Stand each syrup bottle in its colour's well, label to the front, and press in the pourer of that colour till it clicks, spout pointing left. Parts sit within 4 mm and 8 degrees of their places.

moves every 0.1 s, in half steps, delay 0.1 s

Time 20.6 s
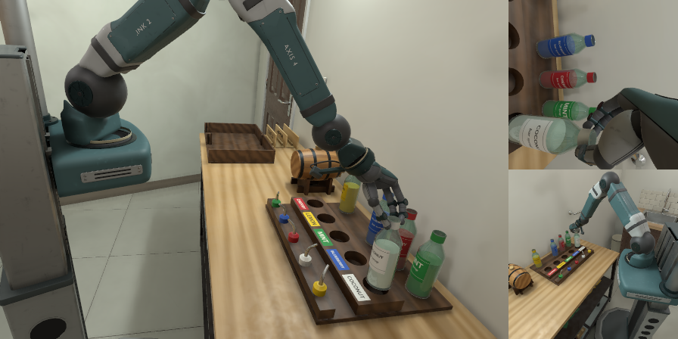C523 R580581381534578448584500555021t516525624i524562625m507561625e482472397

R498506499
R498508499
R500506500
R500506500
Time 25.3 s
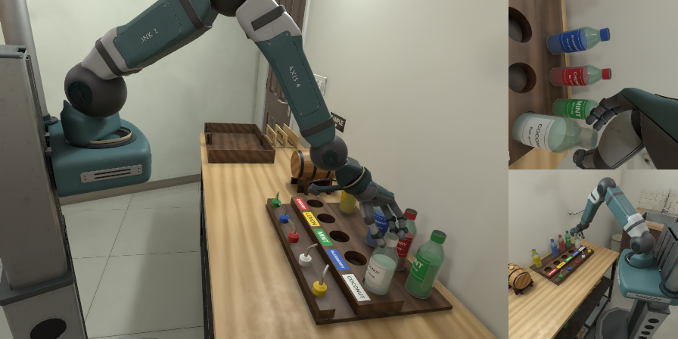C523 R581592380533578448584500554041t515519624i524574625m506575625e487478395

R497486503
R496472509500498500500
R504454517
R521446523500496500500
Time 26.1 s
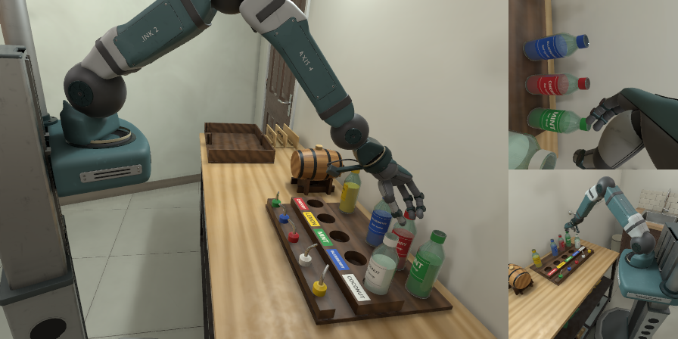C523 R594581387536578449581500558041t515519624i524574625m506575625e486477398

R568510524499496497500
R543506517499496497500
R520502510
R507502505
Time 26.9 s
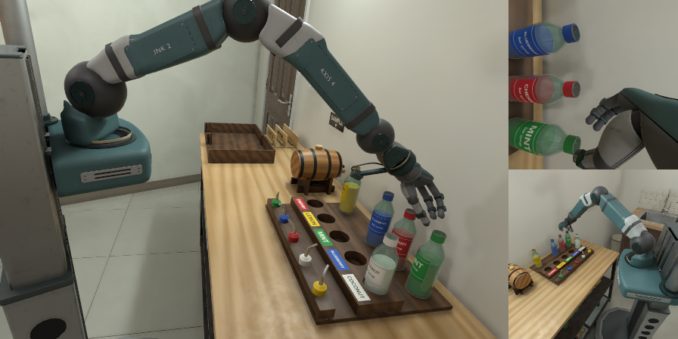C523 R607583391539577450579500561041t515519624i524574625m506575625e494488400

R511532483
R514536480500504500500t500504500i500495500m500496500
R514534482
R510524485i500497500m500496500
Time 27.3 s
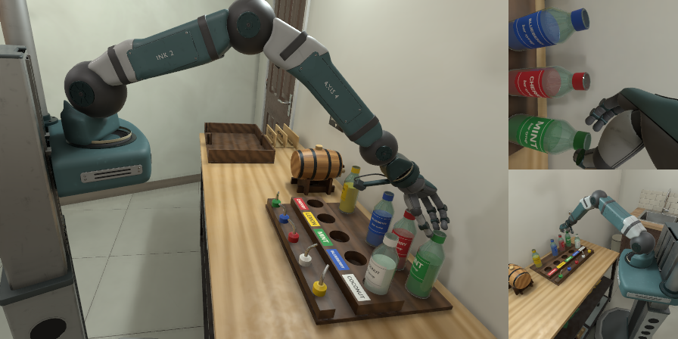C523 R610589387537578449580500559037t515521624i524572625m506573625e497494399

R505512491t500503500m500499500
Rt500501500m500499500
Rt500505500i499497500m500498500
Rt500503500i500496500m500496500
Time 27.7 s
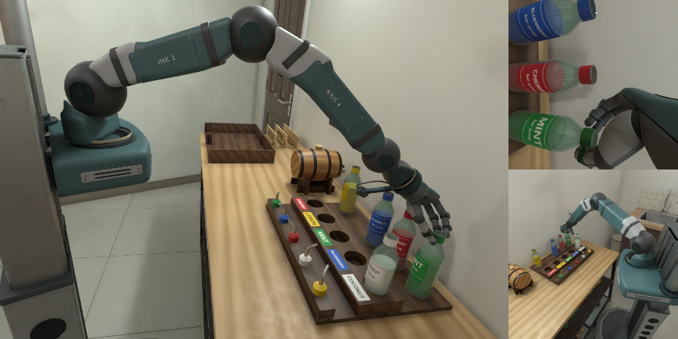C523 R611592386537577449581500559032t515524624i524570625m506570625e498497398

Rt500503500i500495500
Rt500498500i500496500m500496500
Ri500495500m500496500
Ri500501500m500496500
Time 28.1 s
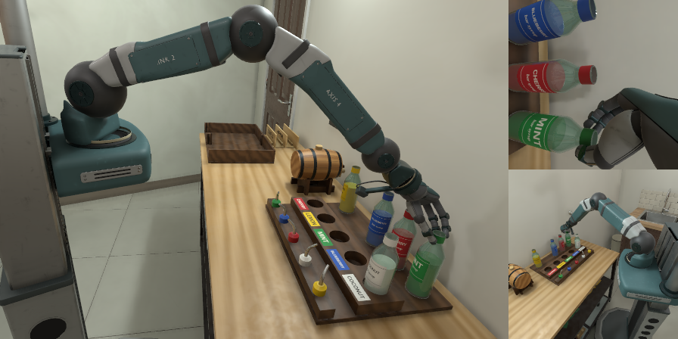C523 R611592386537577449581500559026t515525624i524565625m506565625e498497398

Ri500501500m500496500
Ri500499500m500501500
Rt500506499i499495499m500498499
Rt500511498i499493498m500496498
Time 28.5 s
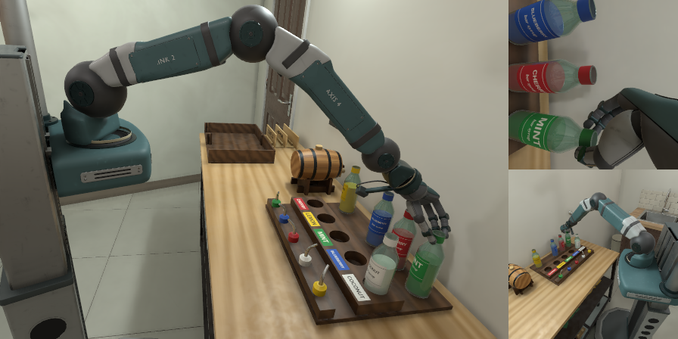C523 R611592386537577449581500559026t515524624i524564626m506564625e498497398

Rt500508499i499495499m500497499
Rt501508499i499495499m500497499
Rt501510498i499494499m500496499
Rt501511497i499493498m500495498
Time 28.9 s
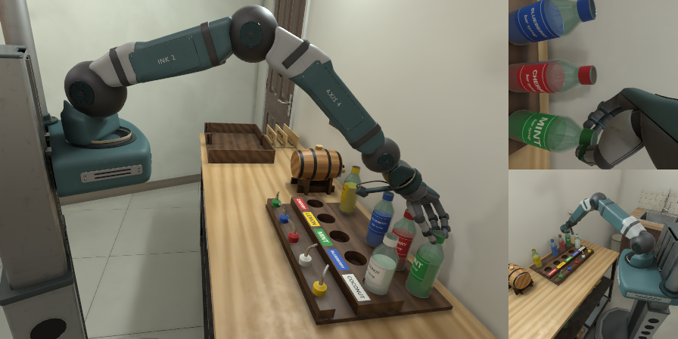C523 R611592386537577449581500559023t515526624i523564626m506563625e498497398

Rt501513497i499491498m500493498
hold
Rt501513497
R500496500t501514496i499491497
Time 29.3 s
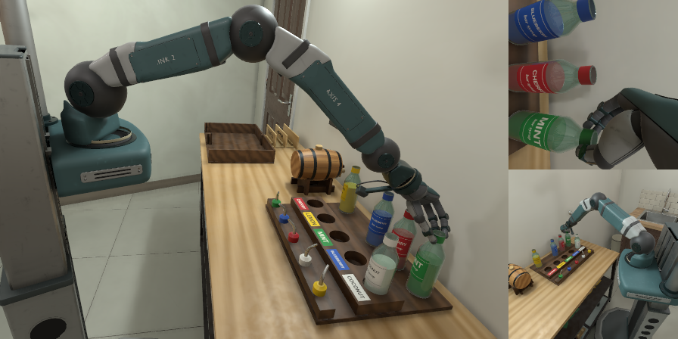C523 R611591386537577449581500559022t515526624i524563626m506563625e498497398

R500492500m499493497
R496482500t501515496
R490472505t500517496i498490497m500492497
R476462512t501518495
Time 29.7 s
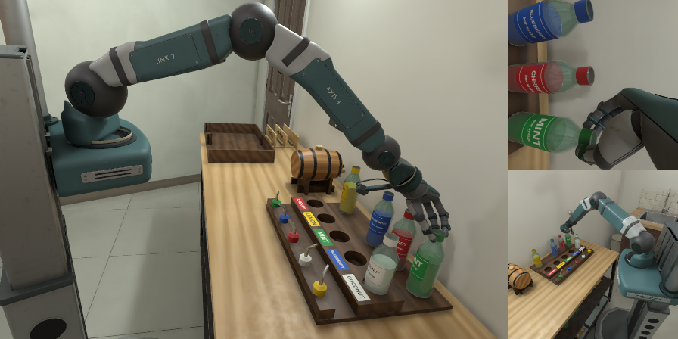C523 R610590386537578449581500559021t516526624i524563626m506562625e498496398

R463456522500498500500
R447458531500496500500
R435466541500494500500
R427478555500492500500
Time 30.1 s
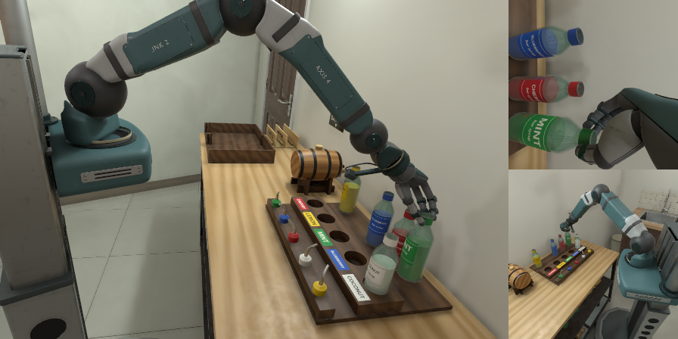C523 R604583390538577450580500561021t516526624i524563626m507562625e492486400

R426486563499490502500
R429494571499488502500
R434498577500486500500
R437500580500486500500
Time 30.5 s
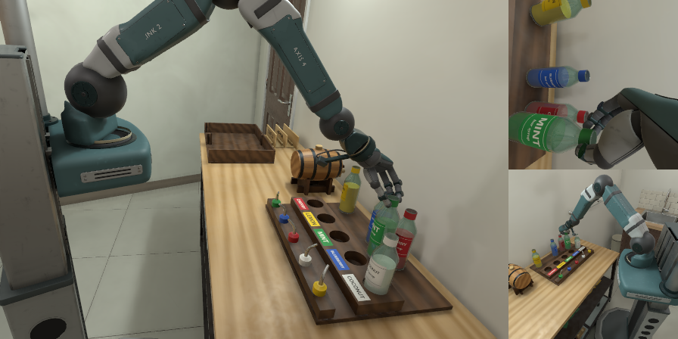C523 R589580403542577453575500566021t516526624i524563626m507562625e485475405

R441500580500486500500
R446500571499486502500
R454502564499488502500
R463502550500490500500
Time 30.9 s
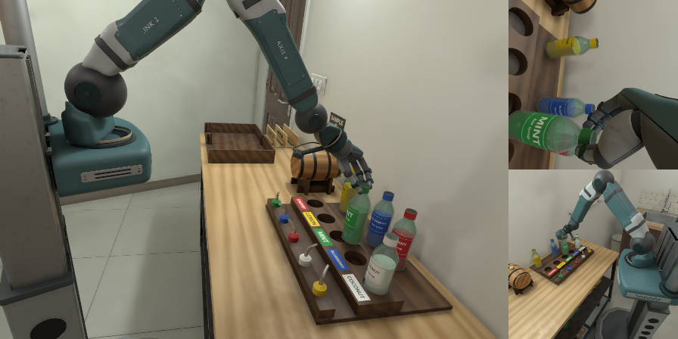C523 R576580421547577457567500574021t516526624i524563626m507562625e479469411

R473502537500494500500t499517495m499491496
R483500521500496500500
R491500512
hold
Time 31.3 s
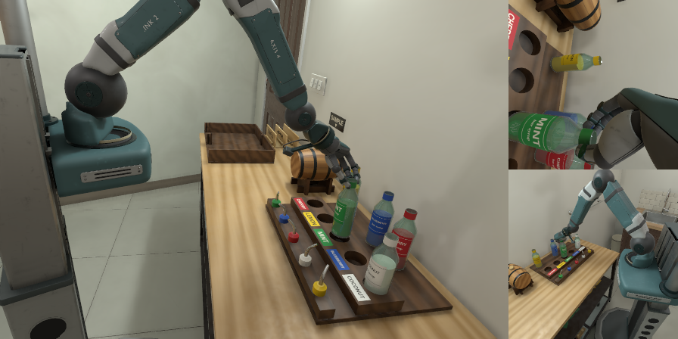C523 R571581427549577460563500577021t516526624i524563626m506562625e477468414

R497498501
R497498501500500500500
hold
hold
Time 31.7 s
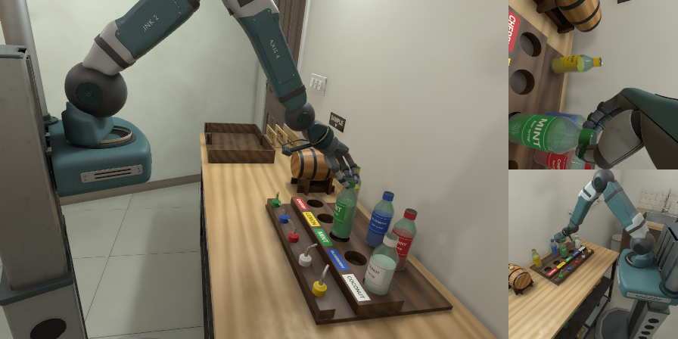C523 R571581428549577460563500578021t516526624i524563626m506562625e477468414

R501500498
R499504497
R498506499
R498506499
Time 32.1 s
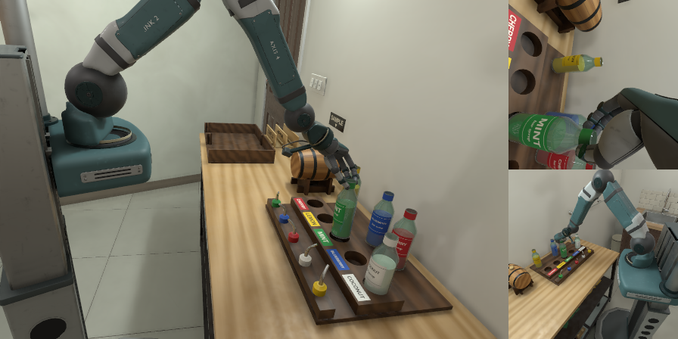C523 R571582428549577460563500577021t516526624i524563626m506562625e477468414

R500506500
R500506500
R498506499
R498506499
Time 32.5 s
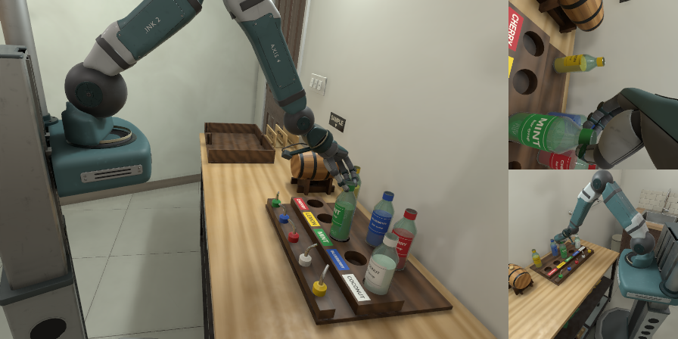C523 R571584428549577460563500577021t516526624i524563626m506562625e478469415

hold
hold
hold
R501506498
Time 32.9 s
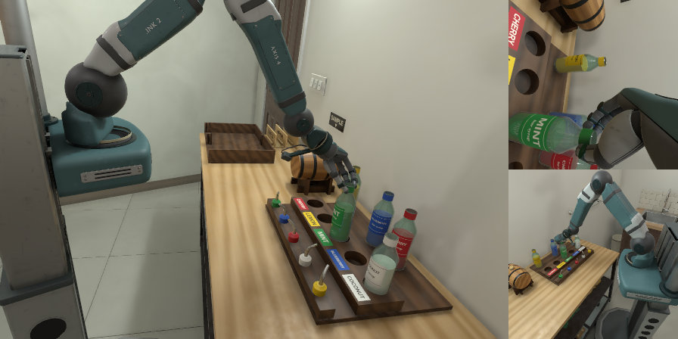C523 R571585428549577460563500577021t516526624i524563626m506562625e479470415

R501514496498500499500
R500520494493494491500
R498518495486488482500
R497516497486488480500
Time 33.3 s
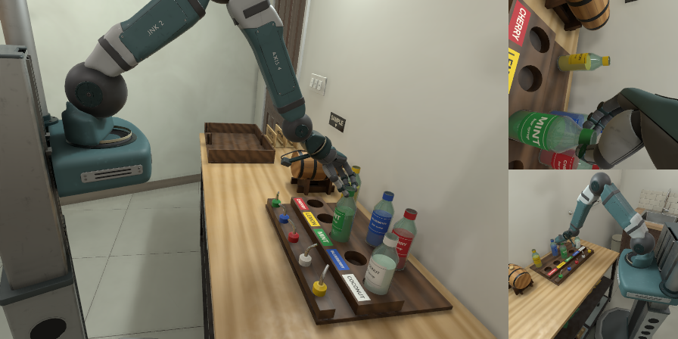C523 R571588427553574459561500579021t516526624i524563626m506562625e481471415

R498510499489490483500
R499506497
R499502497497498497500
hold
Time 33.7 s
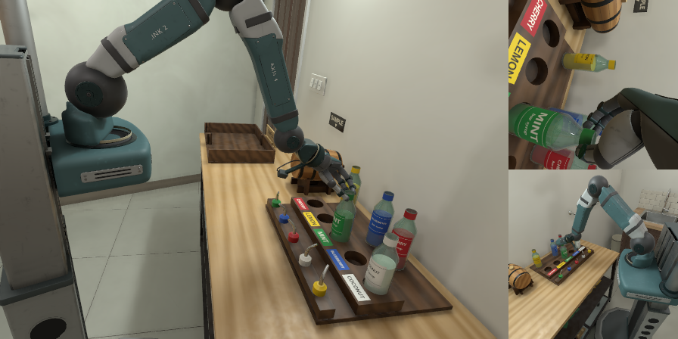C523 R571590427562566458556500583021t516526624i524563626m506562626e483475416

hold
R500504500
R501512498t500513497i499492498m500493497
Rt500505499i500497499m500498499
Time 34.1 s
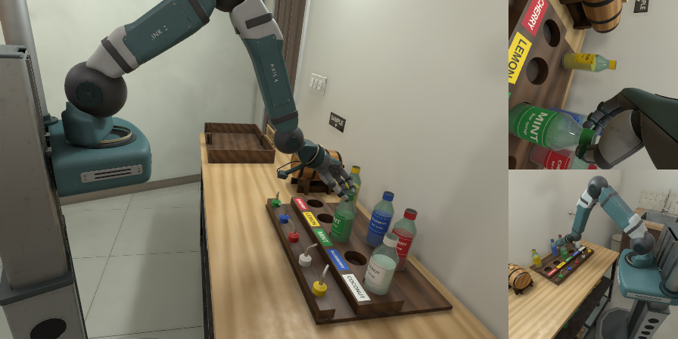C523 R571591427562566458556500583021t516526624i524563626m506562626e484475416

Rt500499500i500501500m500501500
Rt500497500i500503500m500503500
Rt500495500i499505500m500505500
Rt500491500i500512499m500512499
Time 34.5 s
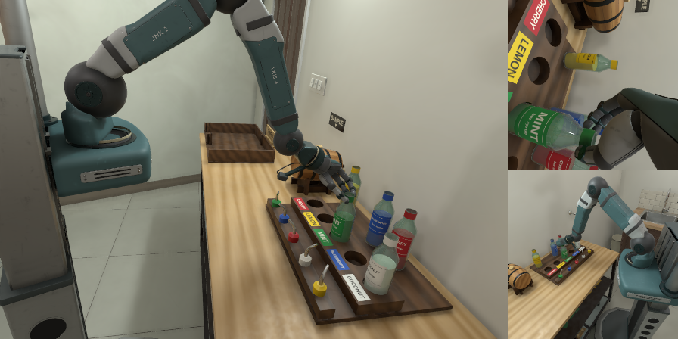C523 R571592426562566458556500583027t515524624i524565626m507565626e484476416

Rt500496500i499512499m500512499
Ri500506500m500506500
Ri500500501m499500500
Ri500498500m500498500
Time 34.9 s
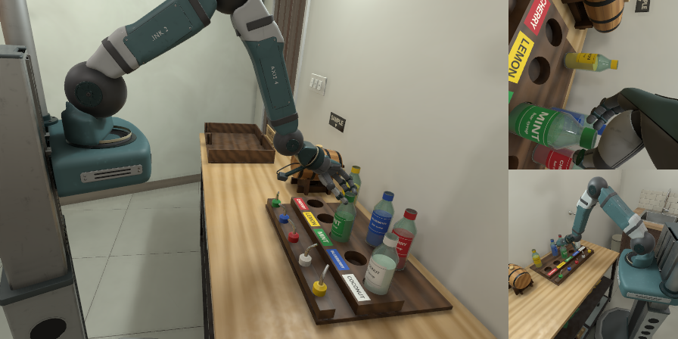C523 R571592426562566458556500583043t515518624i523577625m507577625e484476416

hold
hold
R494488504
R491472507500498500500
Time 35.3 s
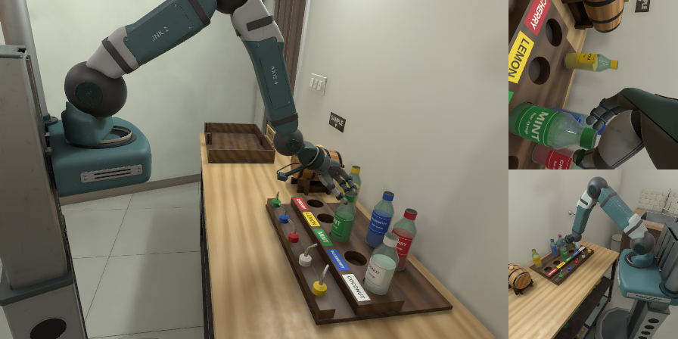C523 R571592426562566458556500583041t515519624i524575625m506575625e484476416

R496454516501498503500
R513444522504500506500
R556456528508504512500
R593476532511508515500
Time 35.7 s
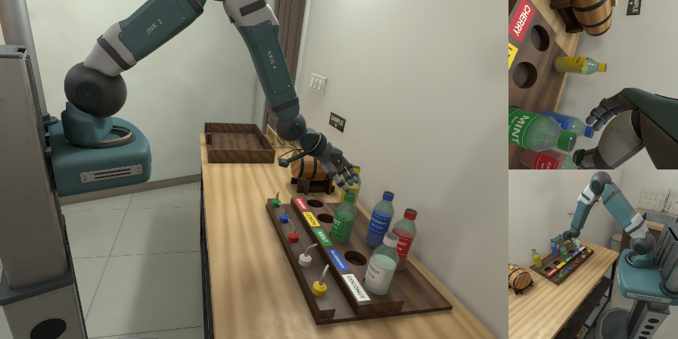C523 R572582430561568459556500583041t515519624i524575625m507575625e479470416

R607496533511510517500
R598506529509508514500
R570508523507506509500
R545506517505504504500
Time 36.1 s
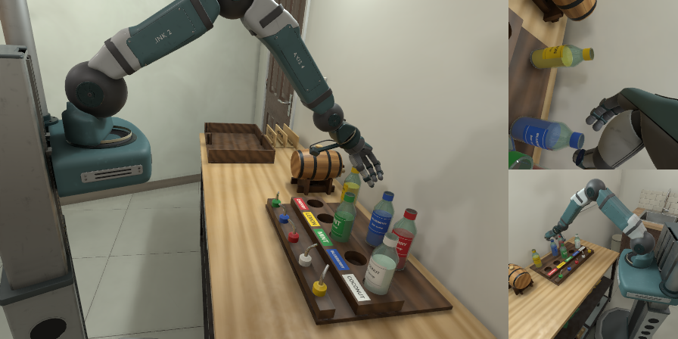C523 R592582436550577461561501579041t515519624i524575625m507575625e486478418

R520504510
hold
hold
R500498500
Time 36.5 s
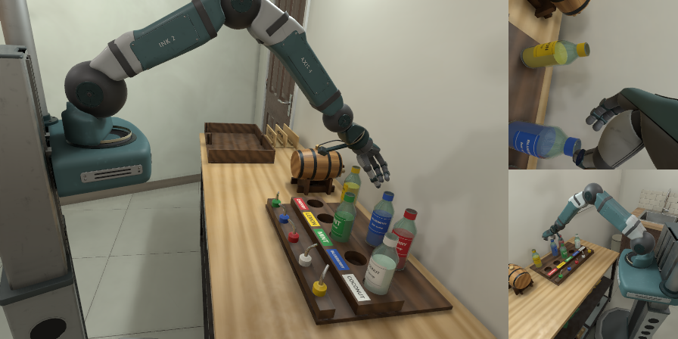C523 R596582437549578461562500579041t515519624i524575625m507575625e489482419

R503500499
R507510494500502500500
R511520489
R517530483500504500500
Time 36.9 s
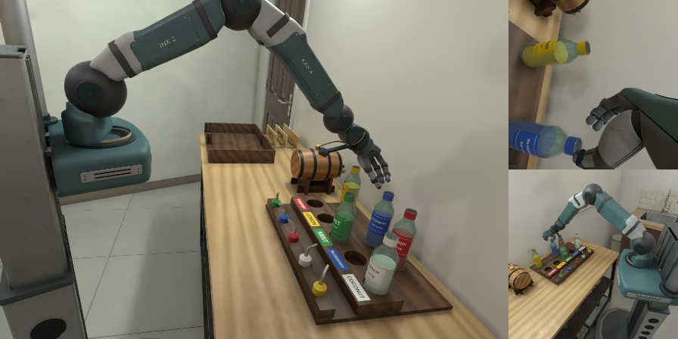C523 R597584436549578461562500578041t515519624i524575625m507575625e489483418

R522538481500504500500t500505500i500495500m500495500
R522534483
R516526487500502500500t500501500i500499500m500499500
R507514492t500507499i500497500m500497499
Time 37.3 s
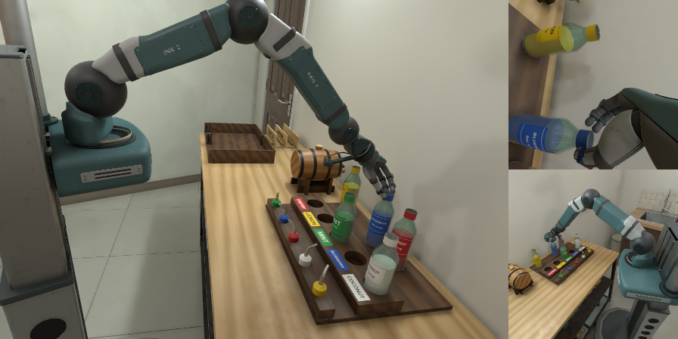C523 R601590433548578460564500577034t516522624i524571625m507571625e493489417

Rt500503500i500498500
Rt500509498i500495499m500495499
Rt500509498i500495499m500495499
Rt501513497i499494499m500494499
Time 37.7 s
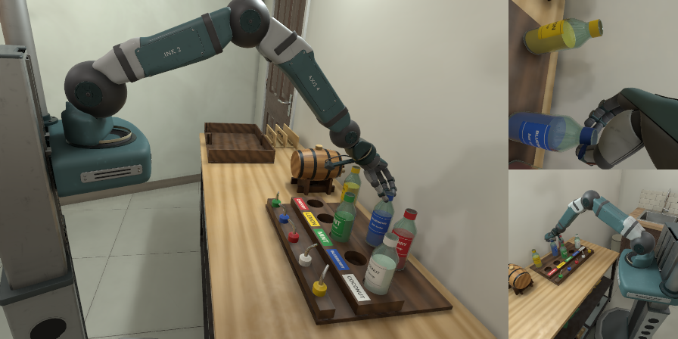C523 R602592432547578460564500576024t515528623i524567625m507567624e494491417

Rt501513496i499493498m499494498
Rt501514496i499492498m499492498
Ri499491498
hold
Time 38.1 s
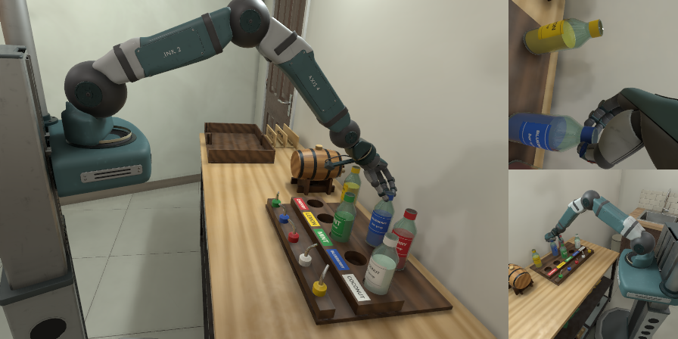C523 R602592432547578460564500576021t515530623i523566625m506565624e494491417

Ri499492498
Rt501514496
R500496500
R500492500
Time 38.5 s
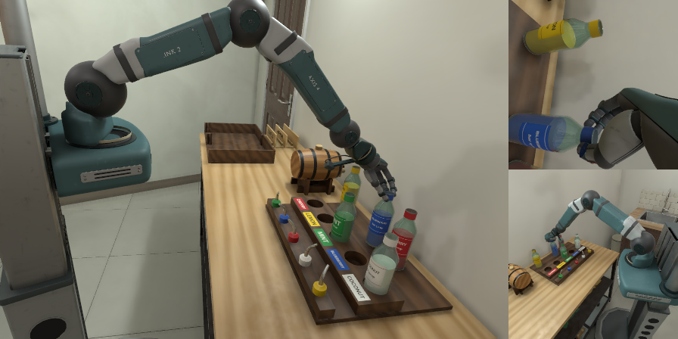C523 R602591432547578460564500576021t515529623i523566625m506565625e494491417

R497482497
R490470492
R479460481500502500500
R469454471500504500500
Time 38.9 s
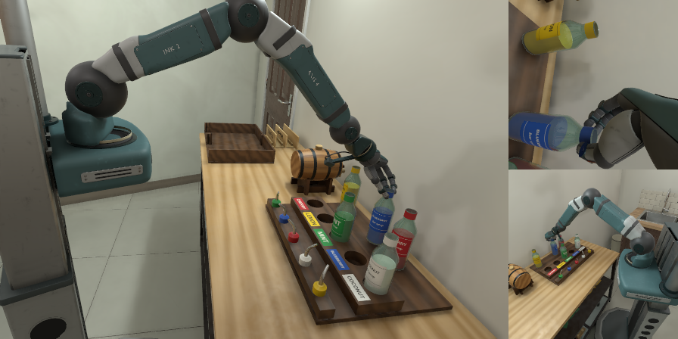C523 R600588431547578460565500576021t516529623i524566625m506565625e493489417

R457458455500506500500
R448468441500508500500
R441482432500510500500
R438490429500512500500
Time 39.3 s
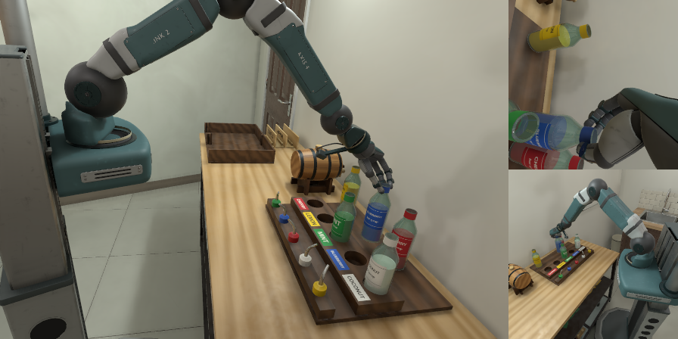C523 R592581423546578458567500574021t516529623i524566625m506565625e487478413

R443496433500512500500
R449500439500510500500
R459502452499508502500
R469502464499506502500
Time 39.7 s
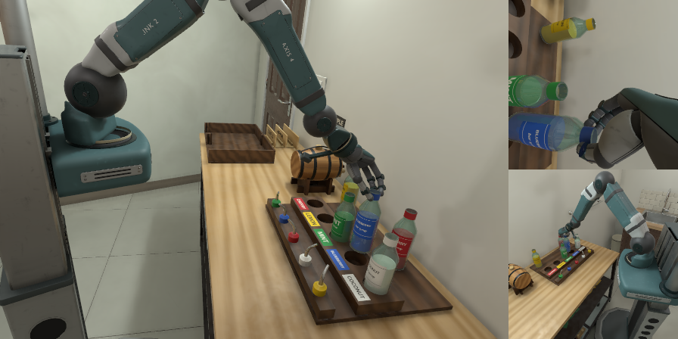C523 R579581409543578455573499568021t516529623i524566625m506565625e481471408

R482500476
R491500486
hold
R499498497500500500500
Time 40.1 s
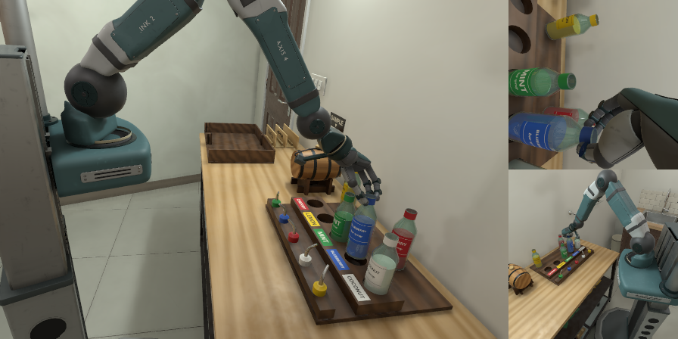C523 R576581405541578454575500566021t516529623i524566625m506565625e479469406

R498496499
hold
R498498499
R499502497t499514496
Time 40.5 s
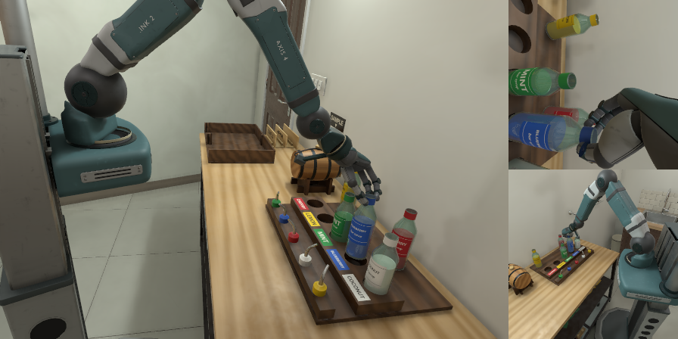C523 R576581405541578453575500566021t516529623i524566625m506565625e479469406

R500504496500502500500
R498506493
R498506493
R498506495
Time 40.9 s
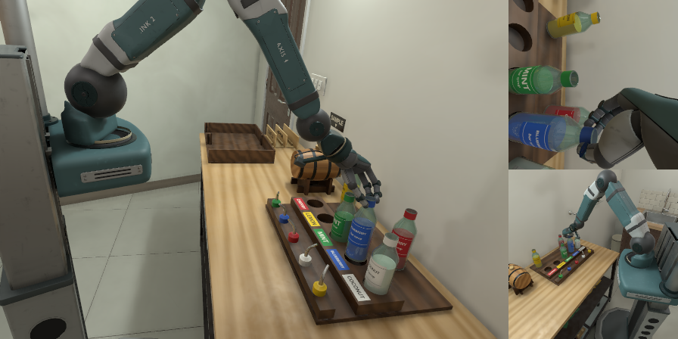C523 R575583404541579453575500566021t515529623i524566625m506565625e480469405

R498506499t500516496i499491498m500492497
R500506500
R500506500
hold
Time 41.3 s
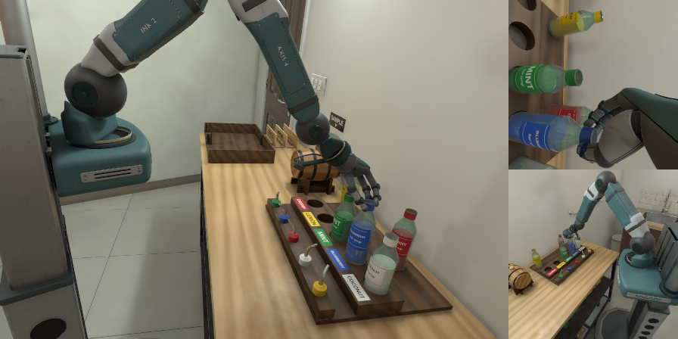C523 R576584403541578453575500566021t515529624i524565625m506565625e481470405

hold
hold
R500506500
R502512501504504501500
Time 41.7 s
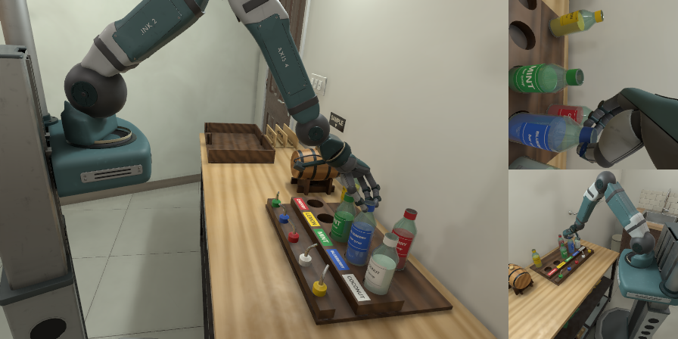C523 R575585403541578453575500566021t515529624i524565625m506565625e481471405

R503510499513514510500
R504506495525524518500
R508500495534536524500
R508500497538542523500
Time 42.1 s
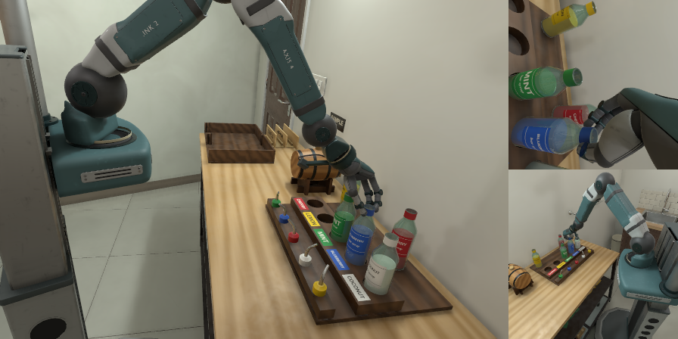C523 R576588403528587459583500556021t515529624i524565625m506565625e482472405

R506500496538546519500
R504502495535544514500
R502502494526534510500
R501500496518522505500
